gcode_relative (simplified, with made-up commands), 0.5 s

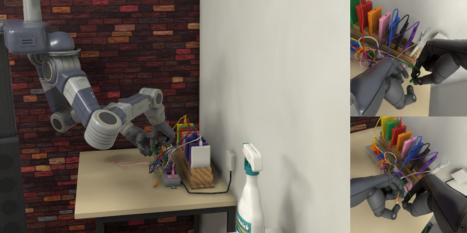R 415 -197 160, -29 20 -94, 95 16 -26, 0, tips 14 35 124, 17 51 125, 7 45 63, -10 42 56, -22 42 51. L 401 -190 135, 0 -83 -56, -92 -21 32, 10, tips 17 -29 106, 18 -64 108, 6 -43 74, -10 -40 66, -22 -39 60. Base. Camera -204 -1754 739, 40 88 -26, 91 -41 -1

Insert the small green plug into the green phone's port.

T1 G91 G1 X3.4 Y0.8 Z12.0 A0.0 B0.0 C1.0 S0.4
T2 G91 G1 X3.9 Y35.8 Z15.9 A-0.9 B6.4 C3.3 S10.0
